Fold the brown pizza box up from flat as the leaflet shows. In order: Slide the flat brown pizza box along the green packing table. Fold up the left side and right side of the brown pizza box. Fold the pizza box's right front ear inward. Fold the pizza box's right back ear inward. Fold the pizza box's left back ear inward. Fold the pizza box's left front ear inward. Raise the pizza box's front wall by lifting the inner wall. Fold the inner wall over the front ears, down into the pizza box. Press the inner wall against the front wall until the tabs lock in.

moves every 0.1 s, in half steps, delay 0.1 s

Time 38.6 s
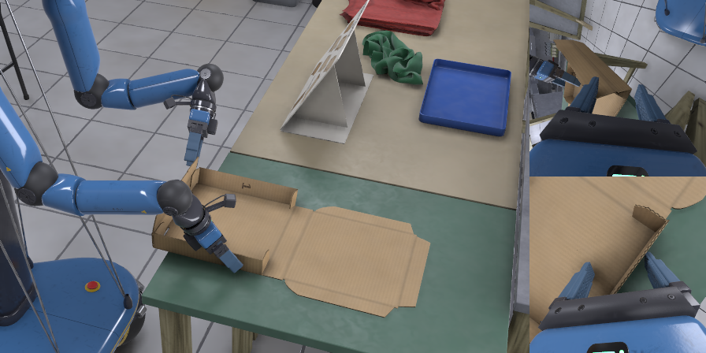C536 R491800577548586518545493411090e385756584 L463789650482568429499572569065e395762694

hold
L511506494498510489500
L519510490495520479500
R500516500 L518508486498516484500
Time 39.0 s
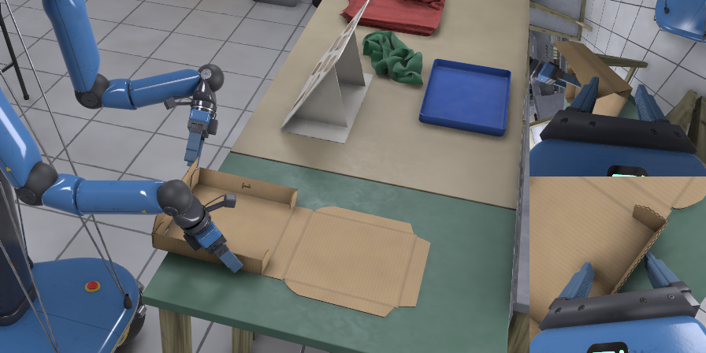C536 R491800577548586518545493411090e385756584 L464789649482568429505573568065e396762694

L514506480501508492500
L509506471506502496500
L507508466509496499500
L508512469514488503500
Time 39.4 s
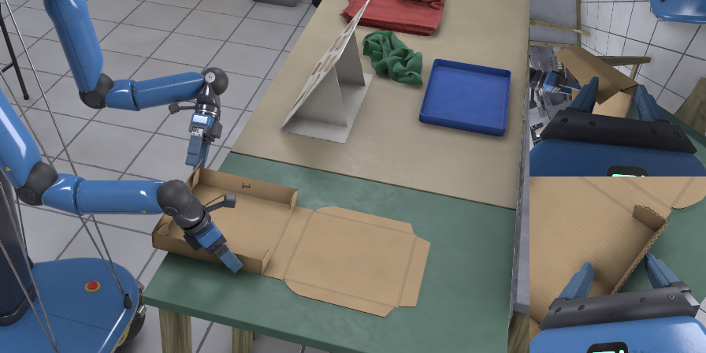C536 R491800577548586518545493411090e385756584 L466789646482570431518572567066e398762693

L509516476521484508500
L509522482524480511500
L508528486525476512500
L504530489521476512500
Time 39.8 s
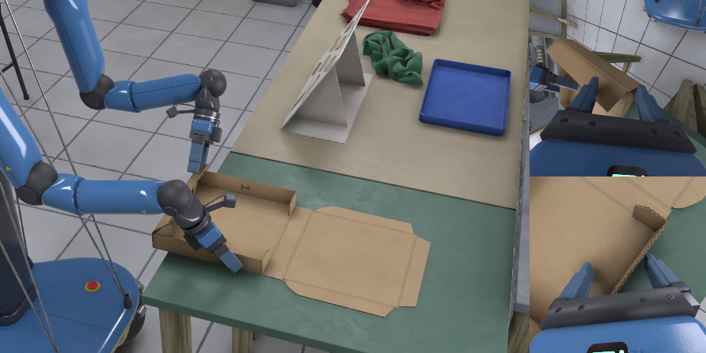C536 R491800577548586518545493411090e386756584 L466791643484577438510564576066e399761691

L499526491516474515500
L494520493510472519500
L491516496507470520500
L488514498504468523500
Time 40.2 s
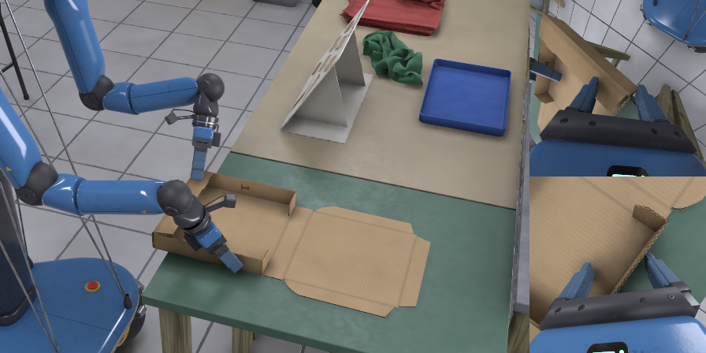C536 R491800577548586518546493411090e386756583 L467794641487584447490552585066e399761691

L488510498501468524493
L491510496500468523500
L493510495501470524500
L495508492501470526500
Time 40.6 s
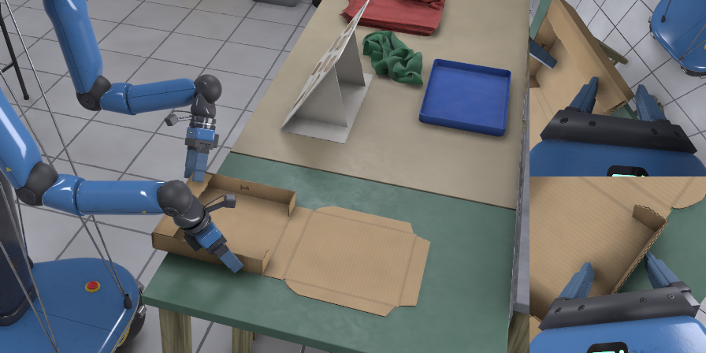C536 R491800577548586518546493411090e385756583 L465795641487582445464548580066e397762691

L497508490501470526500
L496508488501470526500
L494508487501472526500
L495510485501472526500
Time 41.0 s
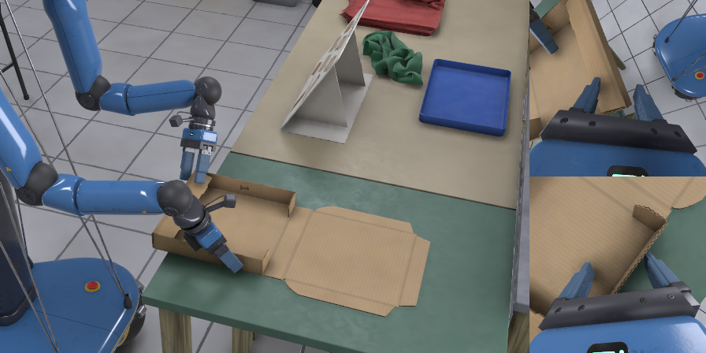C536 R491800577548586518546493411090e386756583 L464795639486579440438540567060e396762691

L496510481499472525486
L495510481499472525500
L494512483500474528500
L493512485501474530500
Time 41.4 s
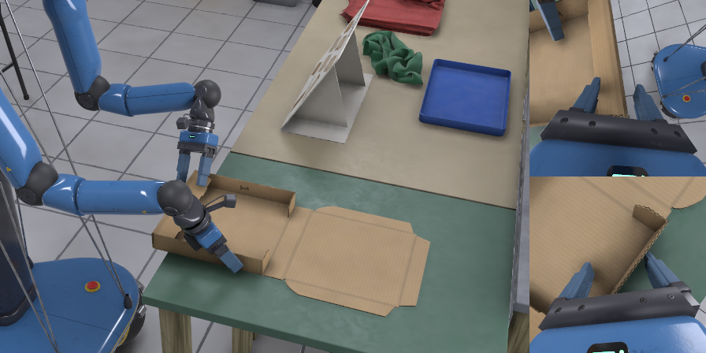C536 R491800577548586518546493411090e386756583 L464795636486575436419529552055e396762691

L493512485501474530490
L494514483500478532500
L494516483500480532500
L496518483503486531500
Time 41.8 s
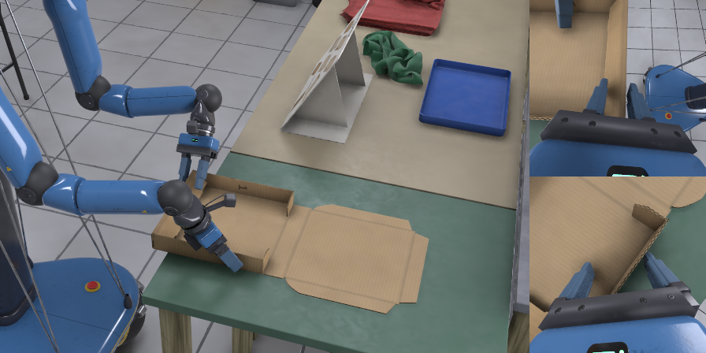C536 R491800577547586518547493412089e386756584 L464796633483572432407511535036e397762691

L495518485506494528464
L495514492
L501512492502500507500
R499516502497498501500
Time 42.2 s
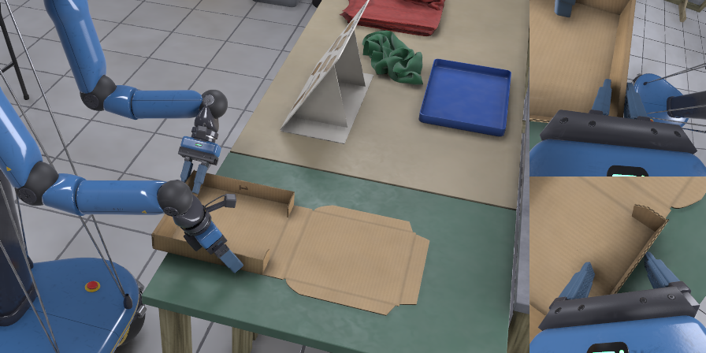C536 R491800577548586518546493412089e386756583 L463797632477569432404496529025e400761690

hold
L501514492505502510500
L498514493505502515500
hold
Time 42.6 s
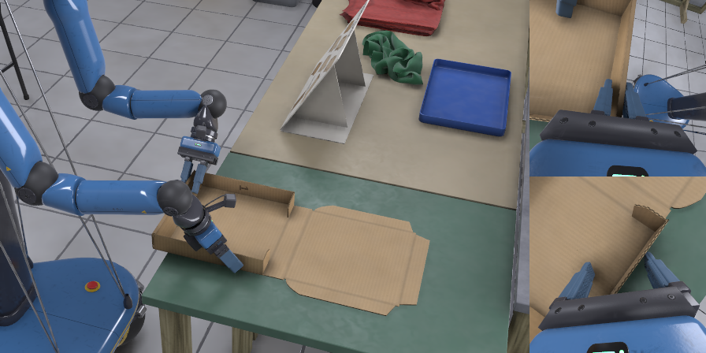C536 R491800576548586518546492412089e386756583 L463797632477569431404496528022e399761690

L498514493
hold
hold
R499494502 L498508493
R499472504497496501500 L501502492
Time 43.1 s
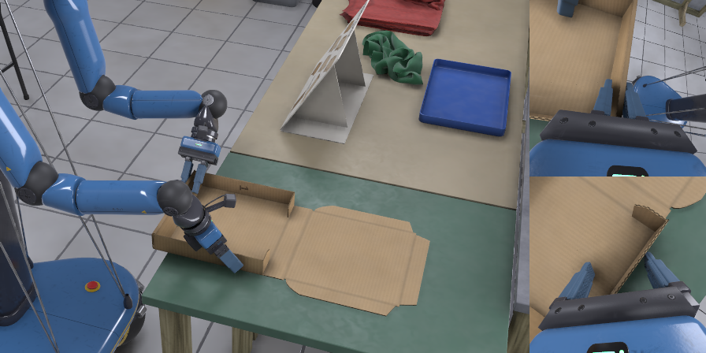C536 R491800576548586518546493412090e386756583 L463797631477568431404494527022e399761690

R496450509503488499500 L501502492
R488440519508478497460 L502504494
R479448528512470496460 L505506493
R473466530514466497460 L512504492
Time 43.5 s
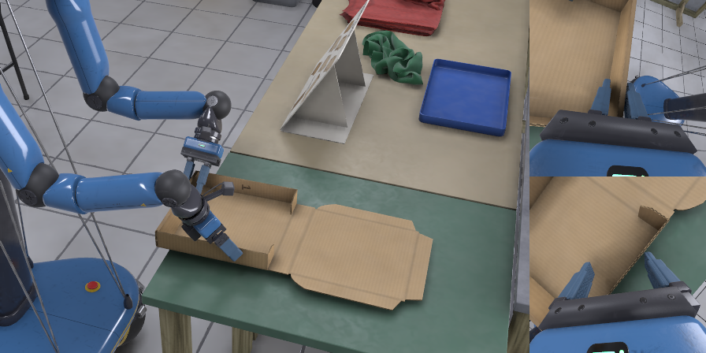C536 R490792577546586523552494415090e386756583 L464797631474568432404492528027e401761690

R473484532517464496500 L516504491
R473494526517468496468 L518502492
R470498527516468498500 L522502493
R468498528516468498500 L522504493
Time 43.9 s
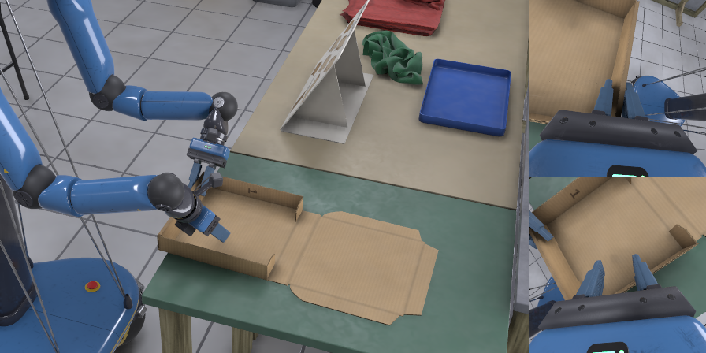C536 R484787584541581543571501430051e385756581 L468797629473569432405491529021e406760688

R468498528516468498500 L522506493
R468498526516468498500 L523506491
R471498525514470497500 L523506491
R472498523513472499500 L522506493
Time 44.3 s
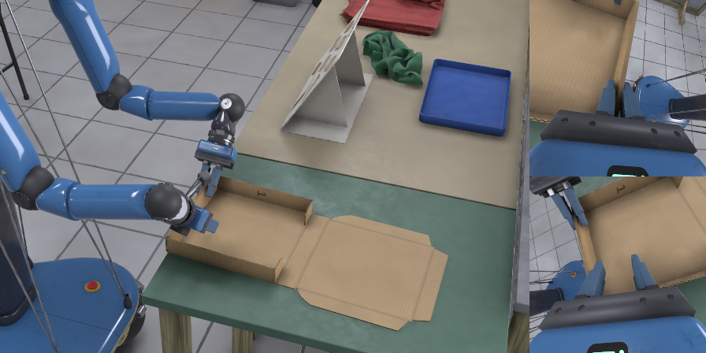C536 R476786590530574560586506450048e384756580 L473797627474569432405493529015e411758687

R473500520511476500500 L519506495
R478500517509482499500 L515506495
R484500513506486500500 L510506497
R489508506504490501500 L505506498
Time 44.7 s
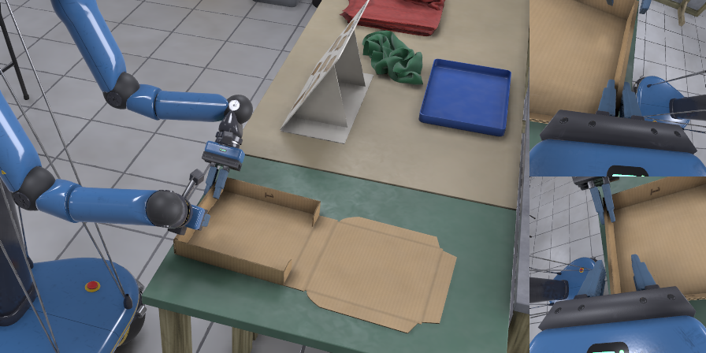C536 R470786595518568571594509468048e385756579 L478797626473569432405492529014e416756686

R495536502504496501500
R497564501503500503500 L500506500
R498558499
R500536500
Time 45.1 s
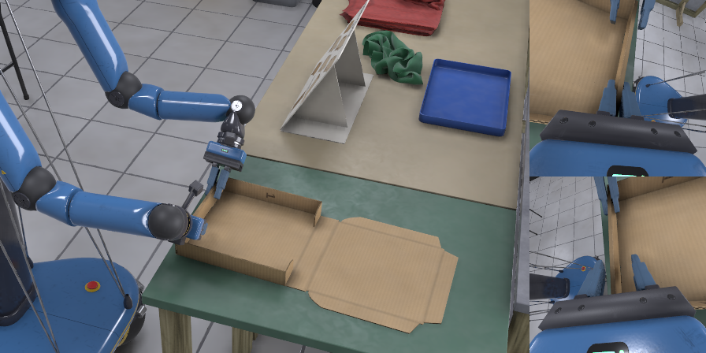C536 R469795596515566573595511471048e385756579 L478797626472569433405490530013e417756685

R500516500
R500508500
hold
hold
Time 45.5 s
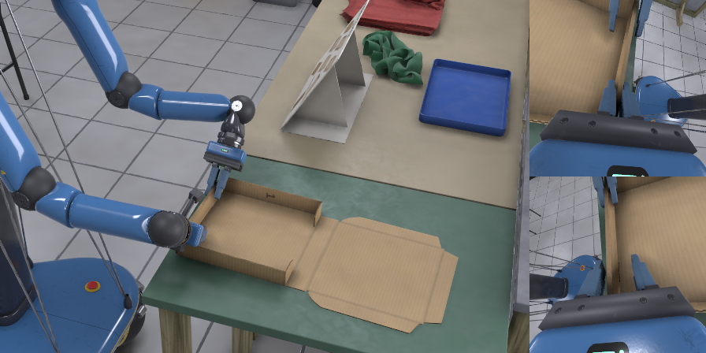C536 R468798595515566573595511471048e384756579 L478797626472569433405490530013e417756685

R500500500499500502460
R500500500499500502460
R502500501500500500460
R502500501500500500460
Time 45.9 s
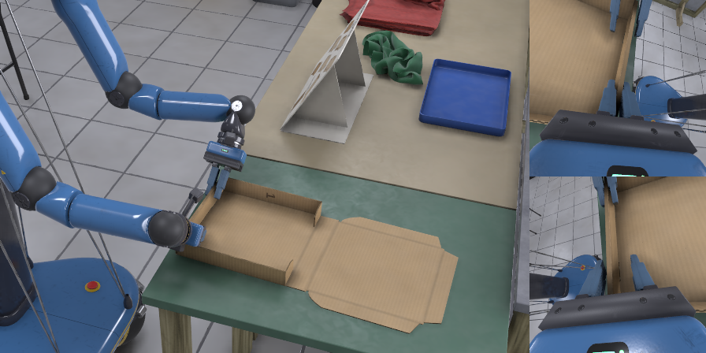C536 R468798595515567573595511470038e385756579 L478797626472569433405490530013e417756685

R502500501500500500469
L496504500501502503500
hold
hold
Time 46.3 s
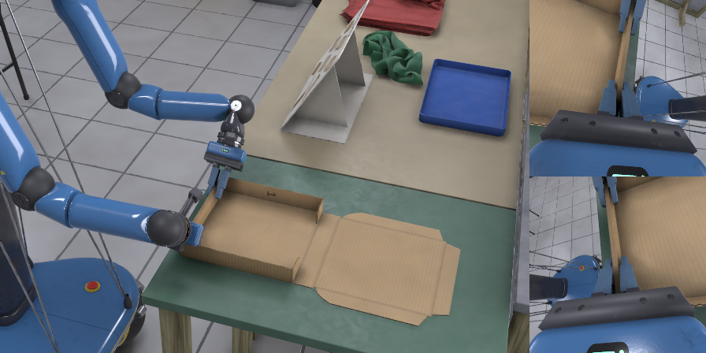C536 R469798595516567573595510470014e384756580 L479797626473569433404491528013e417756685

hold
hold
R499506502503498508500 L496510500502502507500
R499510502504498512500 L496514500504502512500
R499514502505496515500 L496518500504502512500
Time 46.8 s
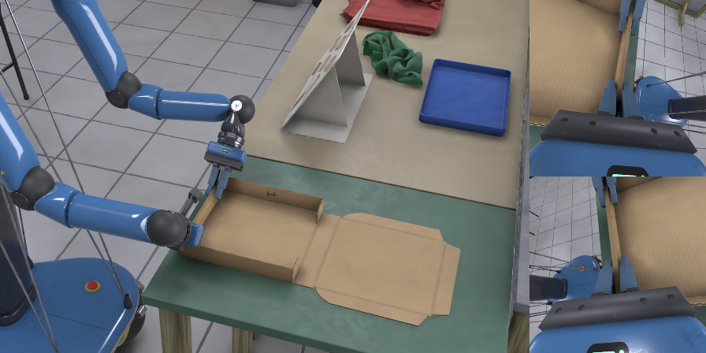C536 R469798595517567573595510469014e384756580 L479797626473569433405490528013e417756685

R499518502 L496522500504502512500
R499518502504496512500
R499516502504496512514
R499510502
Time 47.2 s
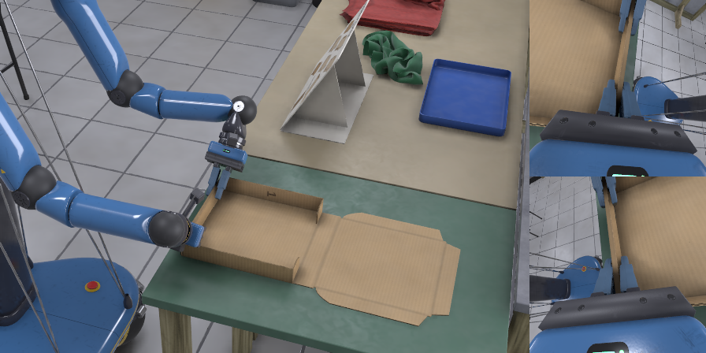C536 R469798595515566573594513469014e385755579 L479797626471569434405486528013e419755685

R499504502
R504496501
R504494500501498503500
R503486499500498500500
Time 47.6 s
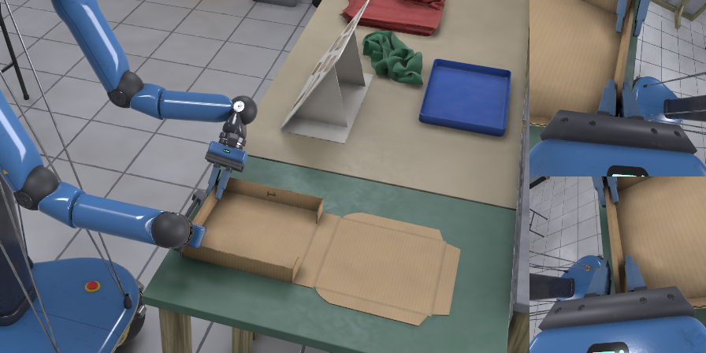C536 R468798596511566574594517470028e387755579 L479797626470569434405486528013e419755685

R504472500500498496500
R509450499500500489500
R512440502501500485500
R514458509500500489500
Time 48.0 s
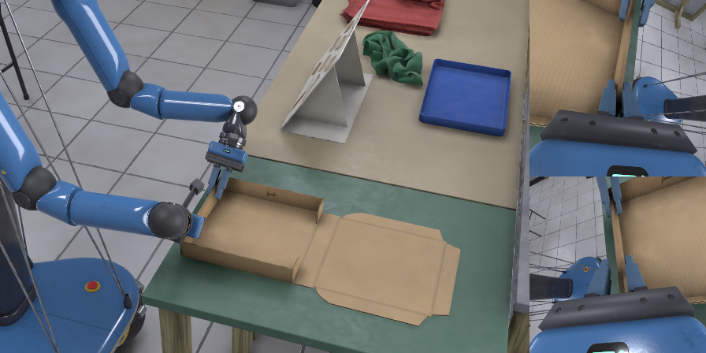C536 R469792596514566574595513471028e386756579 L479797626470569434405486528013e419755685

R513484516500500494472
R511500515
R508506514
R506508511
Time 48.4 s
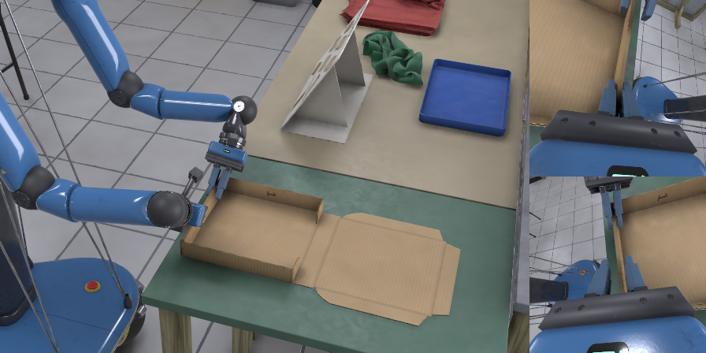C536 R470786599518564574595507471028e385756580 L479797626470569434405486528013e419755685

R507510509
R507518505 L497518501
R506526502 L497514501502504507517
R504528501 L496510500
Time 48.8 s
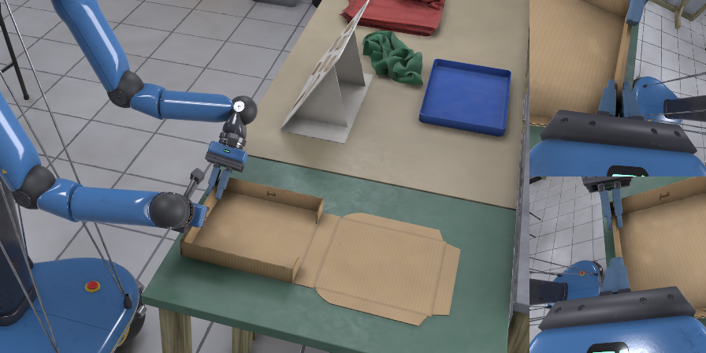C536 R471788600518564574595507471000e385756581 L479797626470569434405486528013e419755685

R502532501 L496506500
R499532502 L501500498
hold
L503500499501500503500
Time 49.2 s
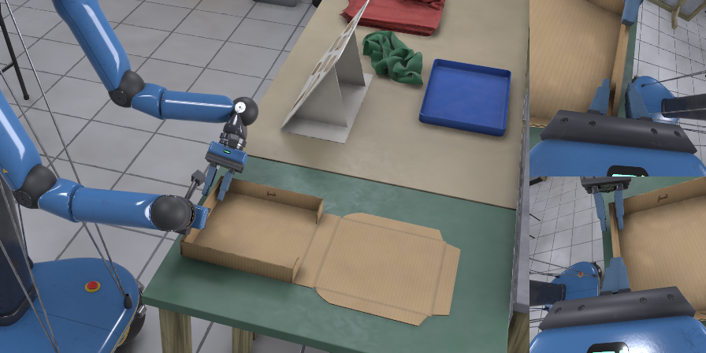C536 R472789601519563575595506471000e385756580 L478797626468568434406483529030e420755685

hold
hold
hold
hold
L503502497
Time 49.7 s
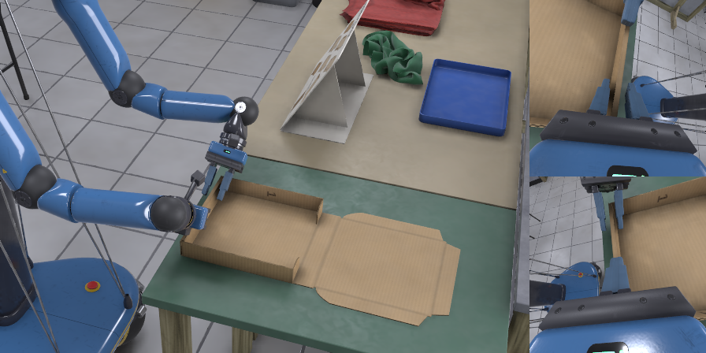C536 R472789600519563575595506471000e385756580 L478797626467568435406483529030e420755685

L506502496
hold
hold
hold
R495512502 L503470499
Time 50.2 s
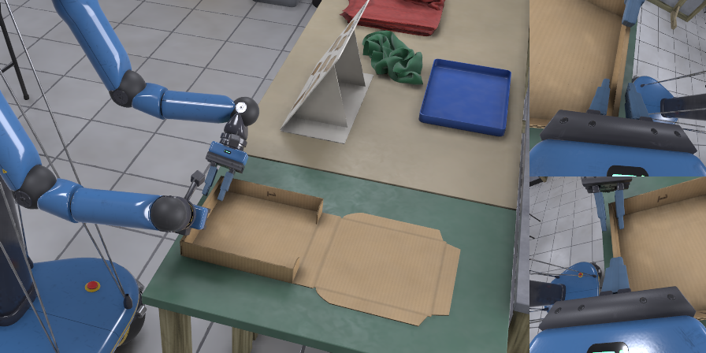C536 R472789600519563575595506471000e385756580 L478797626467568435406483529030e420754684

R495492502496500505540 L503440499500500500540
R497472501497502503540 L503430499500500500540
R497454492498504499540 L501434503500498500540
R488446470499510497540 L503442514499494497540
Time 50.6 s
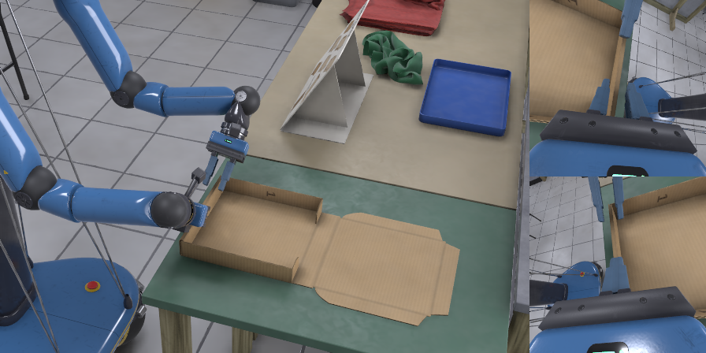C536 R472786600519564574595507470000e385756581 L479787626468568435406483529030e421755684

R480446445499520497540 L507452526496488494540
R475446426498528495540 L513458539495480492540
R473448415496532494540 L517462550494476489537
R473452415498532495540 L520466555492474486500
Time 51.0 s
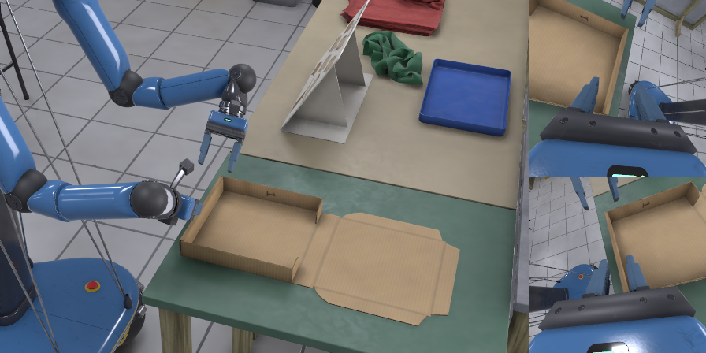C536 R469776592528564571591505459032e379758579 L480776630475568432403486522064e418756687

R475460426498528495540 L519468557492472486500
R484476458499516497500 L519470552494474489500
R496494488500506500500 L515474544495480492500
R503502499 L510486525496488494500
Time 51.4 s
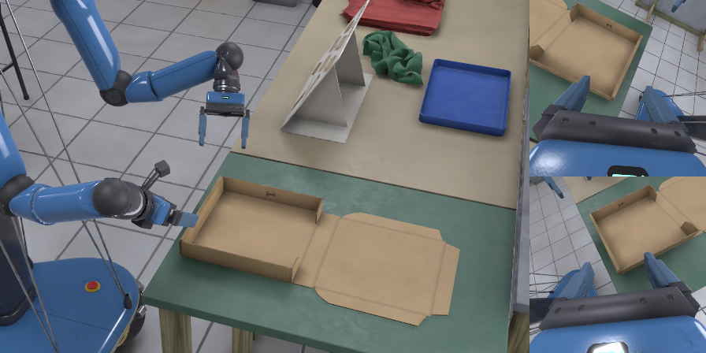C536 R463766574546564561580500440094e374759577 L484768643498566425400497500094e411758692

L505496508
hold
hold
hold
